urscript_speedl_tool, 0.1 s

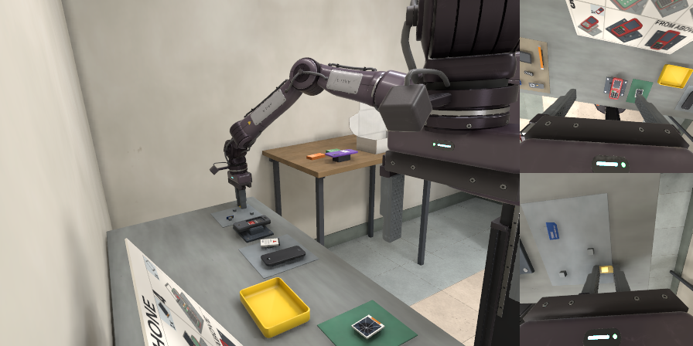R -99 452 1113, 2 100 -4, -44 4 90, 24. L 164 172 272, 0 100 0, -52 0 85, 110. Base. Camera 466, -2 29 96, 100 7 0

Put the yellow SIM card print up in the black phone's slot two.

speedl(in_tool([0.001, 0.000, -0.019, 0.00, 0.00, 0.00]), a=5) # right
rq_move(208) # right
speedl(in_tool([0.000, 0.000, 0.000, 0.00, 0.00, 0.00]), a=5) # left
rq_move(0) # left
set_base([0.000, 0.000, 0.00])
